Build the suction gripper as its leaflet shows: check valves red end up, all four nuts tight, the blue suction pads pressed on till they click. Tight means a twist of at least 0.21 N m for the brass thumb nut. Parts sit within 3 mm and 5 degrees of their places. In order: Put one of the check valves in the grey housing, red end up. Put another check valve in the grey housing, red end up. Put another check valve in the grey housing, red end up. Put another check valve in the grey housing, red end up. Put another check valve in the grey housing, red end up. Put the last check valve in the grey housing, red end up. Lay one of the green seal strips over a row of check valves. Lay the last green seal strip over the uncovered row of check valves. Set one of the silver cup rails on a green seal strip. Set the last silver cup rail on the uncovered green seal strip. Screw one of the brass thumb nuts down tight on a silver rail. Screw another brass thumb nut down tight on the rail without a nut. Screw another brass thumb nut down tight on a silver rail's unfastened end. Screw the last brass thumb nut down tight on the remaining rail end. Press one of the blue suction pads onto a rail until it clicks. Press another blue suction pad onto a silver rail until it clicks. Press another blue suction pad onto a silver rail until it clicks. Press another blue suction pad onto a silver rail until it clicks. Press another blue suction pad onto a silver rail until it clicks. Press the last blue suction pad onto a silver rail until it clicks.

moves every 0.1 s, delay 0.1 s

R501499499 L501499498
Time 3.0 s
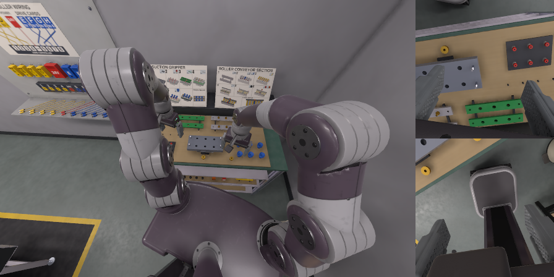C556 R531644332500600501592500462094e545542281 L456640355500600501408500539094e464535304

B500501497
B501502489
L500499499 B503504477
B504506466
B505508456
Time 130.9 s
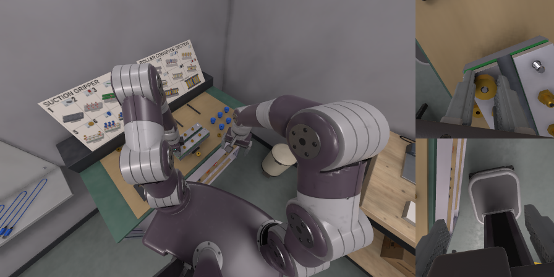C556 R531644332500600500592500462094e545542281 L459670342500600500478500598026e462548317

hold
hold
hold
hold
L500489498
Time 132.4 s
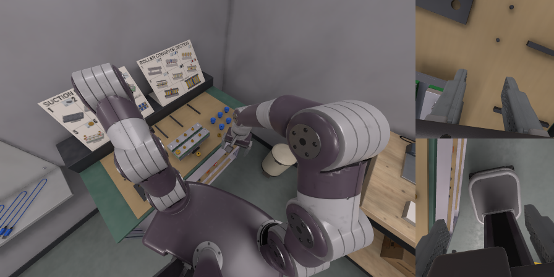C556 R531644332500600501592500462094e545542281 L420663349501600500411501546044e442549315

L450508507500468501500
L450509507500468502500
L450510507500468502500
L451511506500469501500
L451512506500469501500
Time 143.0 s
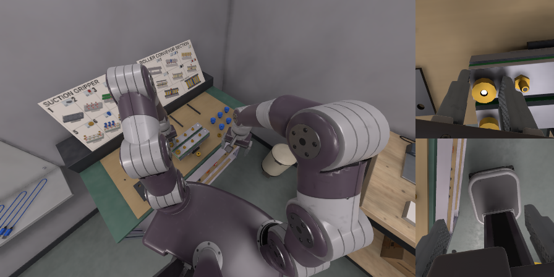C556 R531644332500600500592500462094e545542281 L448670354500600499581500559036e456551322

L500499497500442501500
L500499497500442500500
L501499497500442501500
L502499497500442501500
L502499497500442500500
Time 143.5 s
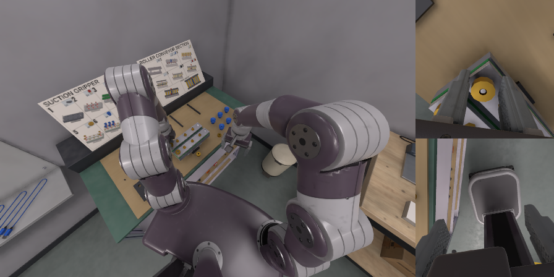C556 R531644332500600500592500462094e545542281 L448669353500600500484500599036e456551321

L502499497500442500500
L502499497500442501500
L502499498500442501500
L502499499500442500500
L501499499500442500500
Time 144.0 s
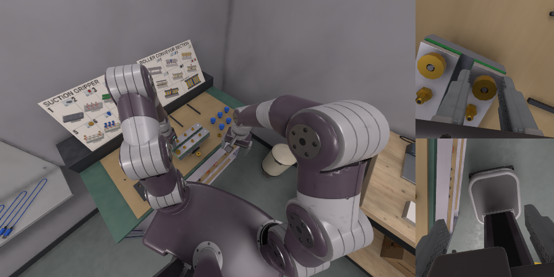C556 R531644332500600500592500462094e545542281 L448669353499600500405499530036e457550321

L501499499500442500500
L501499499500442500500
L501499499500441500500
L501499499500441501500
L501499500500442501500
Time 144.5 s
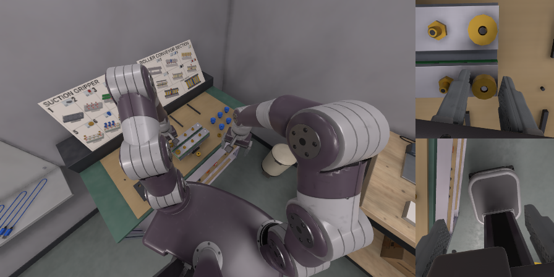C556 R531644332500600500592500462094e545542281 L449669353500600500432500427037e457550321

L501499500500442500500
L500499499500442500500
L500499499500442501500
L500499499501442501500
L501499499501449501500
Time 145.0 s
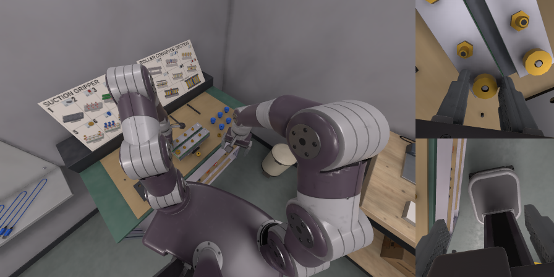C556 R531644332500600500592500462094e545542281 L449670353500600499535499406036e456551321

L501499498500462500500
L501499498500476500464
hold
hold
hold
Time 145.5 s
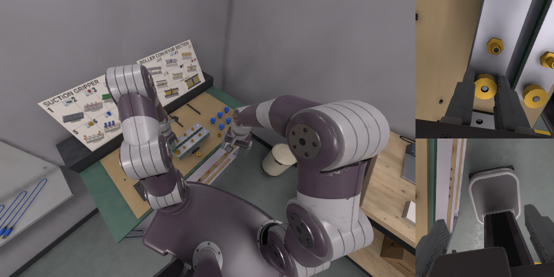C556 R531644332500600500592500462094e545542281 L449670353500600500576500435026e456551321

L500499499500513500500
L500499499500535500500
L501499499500550500500
L501499499500555499500
L501499499500556499500
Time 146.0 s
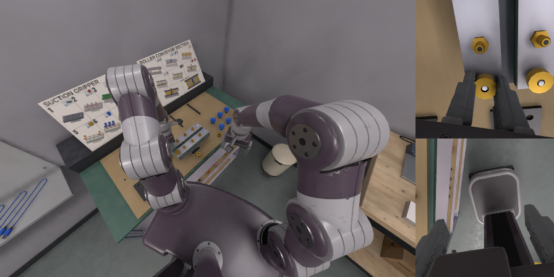C556 R531644332500600500592500462094e545542281 L449670353500600500530500405025e457551321

L501499499500556499500
L501499499500555499500
L501499499500555499500
L501499499500556499500
L501499499500556499500
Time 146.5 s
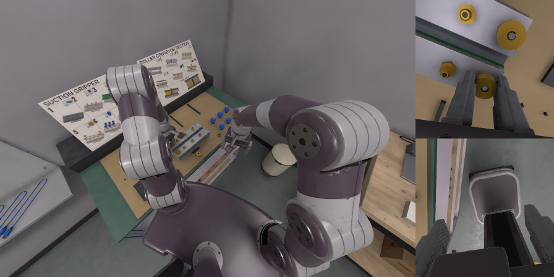C556 R531644332500600500592500462094e545542281 L449670353500600500431500428025e457551321

L501499499500555499500
L500499499500555499500
L500499499500555499500
L501499499500556499500
L501499499500556499500
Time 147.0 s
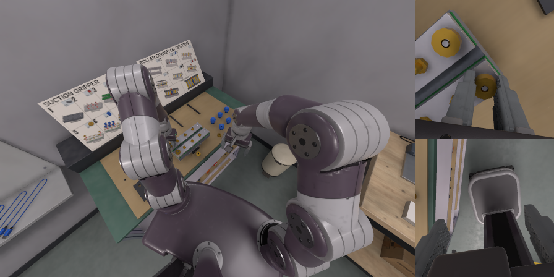C556 R531644332500600500592500462094e544542281 L448670353500600500403500525025e456551321

Re500501500 L500499499500555499500e499498503
L500499499500555499500
L500499499500556499500
L500499499500556499500
L500499499500555499500
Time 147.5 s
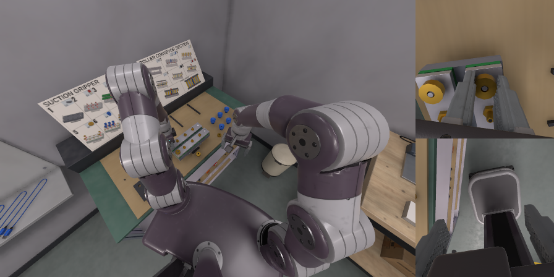C556 R531644332500600500592500462094e545542281 L448670353499600500475500597025e456550322

L500499499500555499500
L500499499500556499500
L500499499500556500500
L500499499500555500500
L500499499500542500500
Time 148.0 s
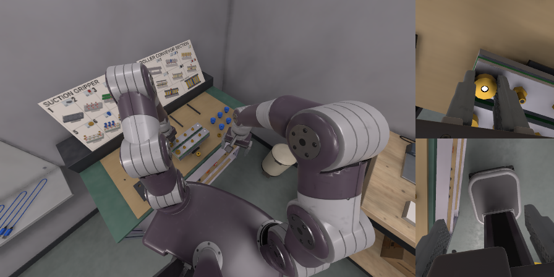C556 R531644332500600500592500462094e545542281 L448670353500600500572500569025e456550322

L500499499500520500500
hold
L500499499500501500500
hold
hold
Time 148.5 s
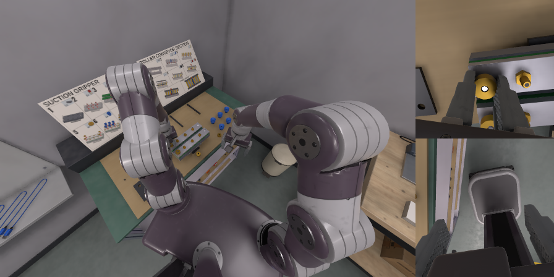C556 R531644332500600500592500462094e545542281 L448670353500600500589500546025e456550322

L500499499500500500511
hold
hold
hold
L501499499500486500500
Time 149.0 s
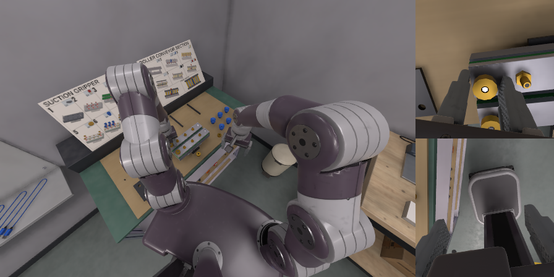C556 R531644332500600500592500462094e545542281 L448670353500600500589500546036e456550322

L501499499500463500500
L501499498500447500500
L501498498500442501500
L501498499500442501500
L501499499500442500500
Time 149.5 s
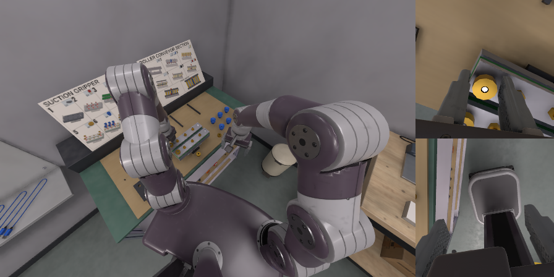C556 R531644332500600500592500462094e545542281 L449670353500600500527500596036e456550322

L501499499500442500500
L500499499500442501500
L500499499500442501500
L501499498500442500500
L501499498500442500500
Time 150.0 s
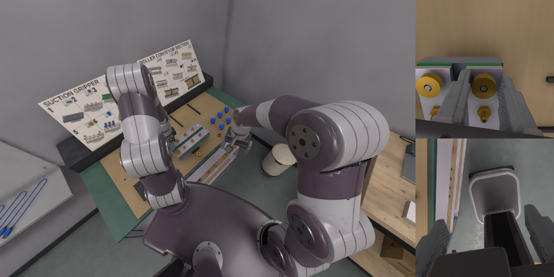C556 R531644332500600500592500462094e545542281 L448670354500600500426500567036e456550322

L501499498500442501500
L501499499500442501500
L501499499500442500500
L500499499500442500500
L500499499500442500500
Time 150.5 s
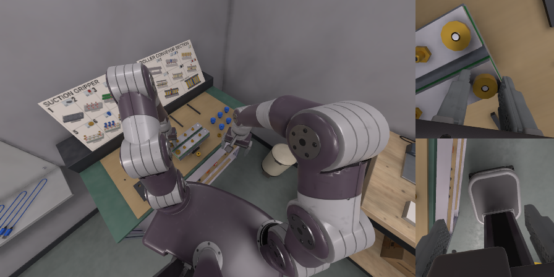C556 R531644332500600500592500462094e545542281 L448670353500600500407500464036e456551322

L501499498500441500500
L501499498500441501500
L501498499500442501500
L501498499500442501500
L500499499500448500500
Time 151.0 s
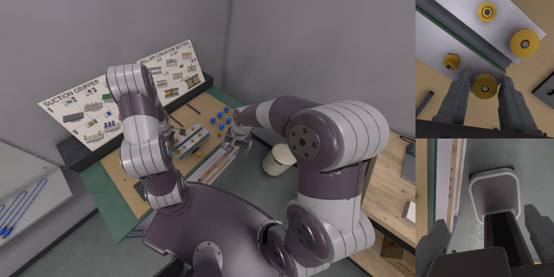C556 R531644332500600500592500462094e545542281 L449670353500600499492499400036e456551322

L500499498501457500500
L501499498501471501464
L501499499500488501500
L501499499500498500500
hold
